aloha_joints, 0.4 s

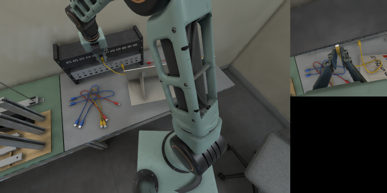R joints -37 28 9 95 -17 41 32, 480 387 940, 30 13 -95, 40 -92 0, 13. Torso joints 287. Base. Camera -15 136 1405, 49 1 -87, 3 -100 0
[-0.643, 0.483, 0.161, 1.665, -0.296, 0.711, 0.564, 0.09, 0.287, 0.000, 0.000, 0.000]

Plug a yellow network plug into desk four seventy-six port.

[-0.649, 0.499, 0.150, 1.643, -0.313, 0.692, 0.572, 0.00, 0.287, 0.000, 0.000, 0.000]
